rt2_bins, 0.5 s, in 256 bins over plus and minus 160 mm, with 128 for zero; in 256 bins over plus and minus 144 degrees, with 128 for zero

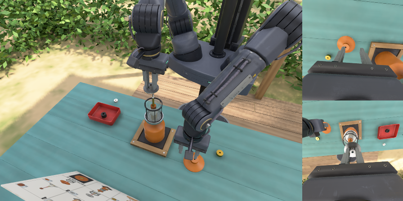R 527 -56 309, 0 0 -100, 21 -98 0, 17. L 568 138 93, 0 0 -100, 21 -98 0, 46. Base. Camera 894 230 710, -55 -43 -72, -59 81 -4

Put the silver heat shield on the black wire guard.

0 130 136 123 128 128 128 224 112 145 100 128 128 128 147 128 128 128
